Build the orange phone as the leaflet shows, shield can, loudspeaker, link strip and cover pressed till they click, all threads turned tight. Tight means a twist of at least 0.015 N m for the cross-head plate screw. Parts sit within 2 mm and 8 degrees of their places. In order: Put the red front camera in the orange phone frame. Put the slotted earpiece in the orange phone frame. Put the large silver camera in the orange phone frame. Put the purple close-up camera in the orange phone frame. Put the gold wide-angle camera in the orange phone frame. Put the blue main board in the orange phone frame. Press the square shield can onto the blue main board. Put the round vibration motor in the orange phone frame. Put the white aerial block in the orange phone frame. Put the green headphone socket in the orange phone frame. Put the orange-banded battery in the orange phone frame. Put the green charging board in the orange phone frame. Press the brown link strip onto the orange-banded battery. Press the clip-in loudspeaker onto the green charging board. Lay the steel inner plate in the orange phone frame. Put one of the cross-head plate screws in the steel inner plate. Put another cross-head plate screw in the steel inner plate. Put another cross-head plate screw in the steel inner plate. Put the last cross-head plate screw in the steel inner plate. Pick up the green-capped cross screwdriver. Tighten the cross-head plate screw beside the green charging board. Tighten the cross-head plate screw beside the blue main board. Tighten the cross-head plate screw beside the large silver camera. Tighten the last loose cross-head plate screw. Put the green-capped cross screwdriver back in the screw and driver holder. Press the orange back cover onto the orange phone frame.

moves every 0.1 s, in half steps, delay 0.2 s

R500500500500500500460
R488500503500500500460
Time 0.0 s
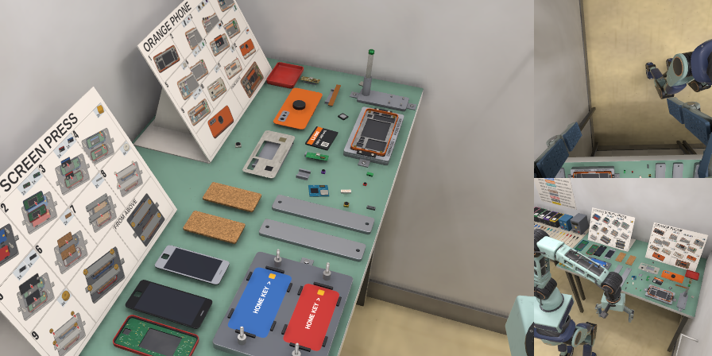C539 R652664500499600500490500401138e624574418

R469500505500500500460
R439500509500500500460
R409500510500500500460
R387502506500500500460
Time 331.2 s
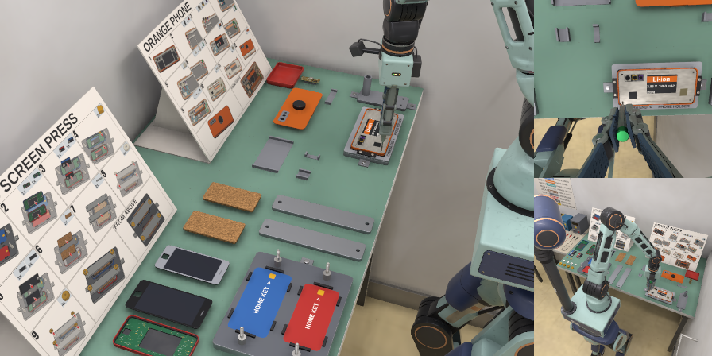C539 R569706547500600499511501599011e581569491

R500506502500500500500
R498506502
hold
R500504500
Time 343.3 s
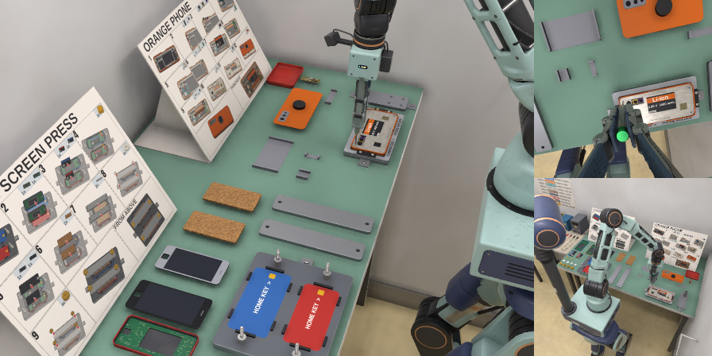C539 R554704551500600500524500597011e569575488

R500500500498394500500
R500498502500396500500
R500498500500396500500
R500500500500396500500
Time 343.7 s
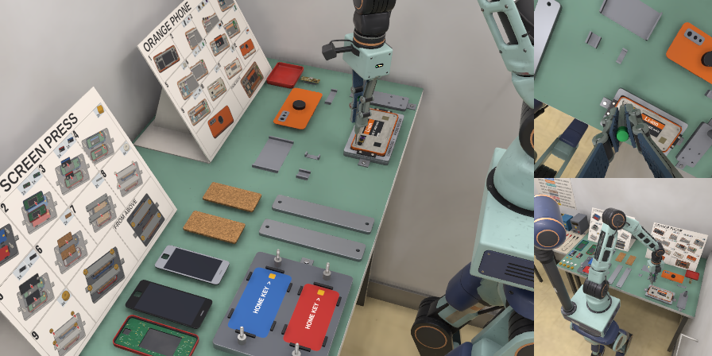C539 R554704551500600500450500587011e575572492

R498500500498396500500
R500500500498394500500
R500500500498396500500
R500498500500396500500
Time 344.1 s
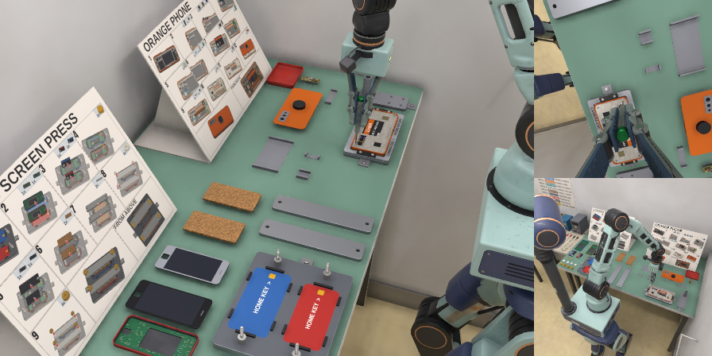C539 R554704551500600500403500525011e581570496

R498498500500394500500
R500500500498396500500
R500500500498394500500
R500500500500396500500
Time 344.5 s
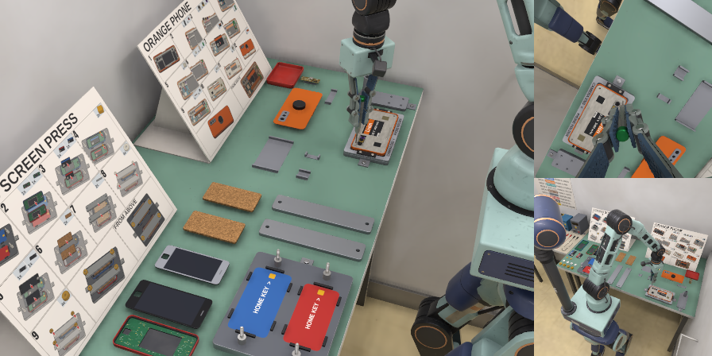C539 R554703551500600500415500448011e586569499

R500500500500404500500
R500506500500440500500
R500512500500486500500
R500510498500542500500
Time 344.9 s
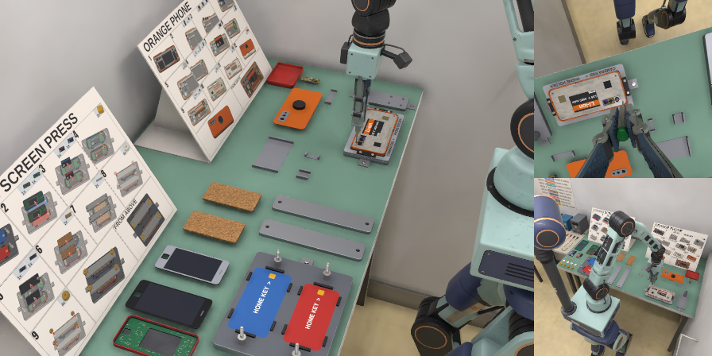C539 R554704551500600500471500404011e590569503

R500504500500584500500
R500504500500602500500
R500504500500608500500
R500504500502608500500
